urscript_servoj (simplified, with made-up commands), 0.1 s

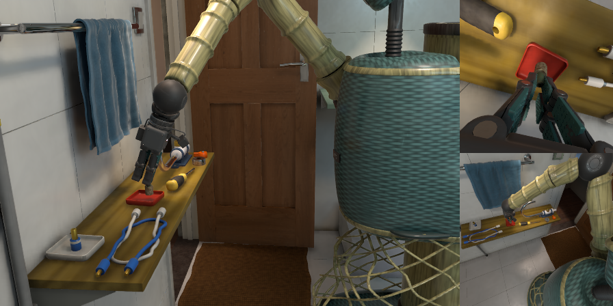R joints 143 -2 35 104 -58 -39 81, 751 73 74, 38 -6 -92, 16 99 0, 11. Torso joints 406. Base. Camera 573 1246 457, -5 -96 -27, -100 6 -4
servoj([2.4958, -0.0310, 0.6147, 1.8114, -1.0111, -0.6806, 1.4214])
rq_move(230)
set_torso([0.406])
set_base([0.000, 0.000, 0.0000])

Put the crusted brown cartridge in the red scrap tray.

servoj([2.4885, -0.0462, 0.6026, 1.8152, -1.0178, -0.6594, 1.4352])
rq_move(255)
set_base([0.000, 0.000, -0.0003])
